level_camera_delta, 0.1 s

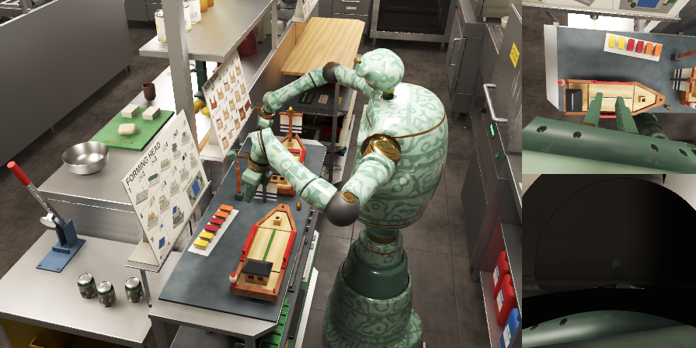R -49 1149 1978, -41 91 2, 6 0 100, 23. L -52 904 1197, -23 97 11, 42 0 91, 24. Base. Camera 2081, -1 57 82, 100 2 0

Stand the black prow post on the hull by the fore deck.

R517450493500500500490 L500500500 B500500500
